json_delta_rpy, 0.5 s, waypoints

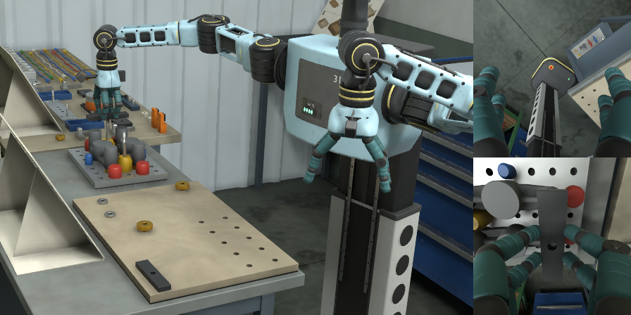R 215 -733 144, -1 0 -100, -29 -96 0, 22, tips 18 -19 130, 19 20 131, -19 20 131, -19 -19 131. L 433 315 335, 0 0 -100, 57 -82 0, 112, tips 19 66 131, 19 -66 131, -19 -66 131, -19 66 131. Base. Camera 1463 1096 831, -65 -67 -35, -73 68 5

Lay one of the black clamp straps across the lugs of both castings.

{"right": {"position": {"x": 0.2, "y": 0.7, "z": -30.3}, "rotation": {"roll": 0.1, "pitch": -0.4, "yaw": 0.5}, "grip": 0.07, "thumb": {"thumb_x": 0.0, "thumb_y": 10.0, "thumb_z": -3.0}, "index": {"index_x": 0.0, "index_y": -19.0, "index_z": -8.0}, "middle": {"middle_x": 0.0, "middle_y": -18.6, "middle_z": -7.6}, "ring": {"ring_x": 0.0, "ring_y": 18.2, "ring_z": -7.5}}, "left": {"position": {"x": 0.1, "y": 0.3, "z": -0.1}, "rotation": {"roll": -0.1, "pitch": 0.0, "yaw": 0.0}}, "base": {"forward": 0.0, "left": 0.1, "turn_left": 0.0}}
